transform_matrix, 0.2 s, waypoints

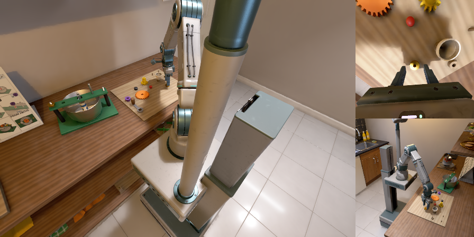R 488 -303 50, 0 -1 -100, 83 -55 0, 47. Base. Camera -166 336 678, 43 -52 -74, -72 -69 6
matrix: 0.553 0.833 -0.004 0.488 0.833 -0.553 -0.007 -0.303 -0.008 0.001 -1.000 0.050; gripper: 0.047
base: 0.000 0.000 0.000

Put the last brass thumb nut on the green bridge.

matrix: 0.493 0.870 -0.003 0.488 0.870 -0.493 -0.008 -0.302 -0.008 0.001 -1.000 0.032
